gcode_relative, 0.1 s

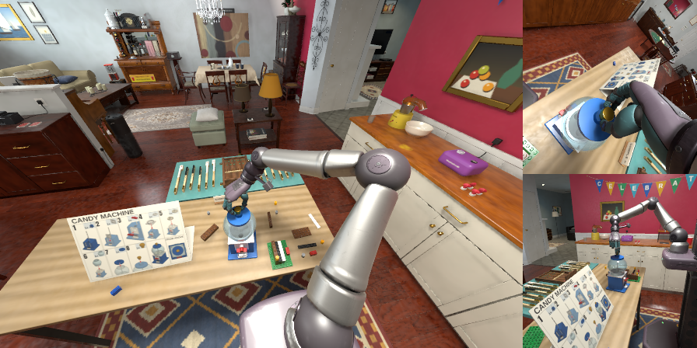R 465 143 286, 0 1 -100, -27 96 1, 25, tips 15 27 125, 24 66 125, 6 67 125, -10 40 66, -21 39 59. Base. Camera 25 136 853, 73 -15 -66, -20 -98 0

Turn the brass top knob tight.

G91 G1 X-0.4 Y0.1 Z-0.7 A-0.4 B0.0 C-4.7 S23.0
M100 (thumb) 0.6 5.5 0.4
